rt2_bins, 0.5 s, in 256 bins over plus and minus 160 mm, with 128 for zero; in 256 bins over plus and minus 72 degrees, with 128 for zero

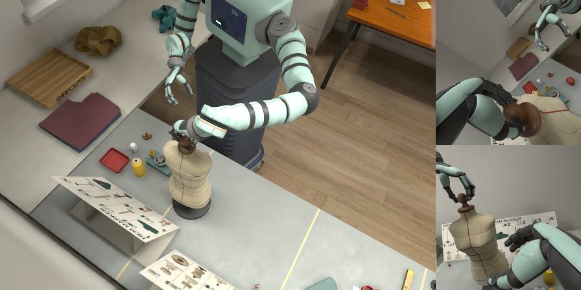R 383 105 402, 3 83 -56, 100 -4 0, 50, tips 13 8 105, 17 71 105, 3 70 105. L 523 291 481, -1 0 -100, -33 94 0, 31, tips 13 -17 104, 20 -60 106, 6 -61 105. Base. Camera 817 707 1263, -38 -37 -85, -73 68 3

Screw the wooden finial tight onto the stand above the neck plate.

0 128 128 128 128 128 128 96 128 128 128 128 128 128 128 128 128 129 128 128 128 128 123 226 129 114 124 127 136 126 127 135 125 128 128 128
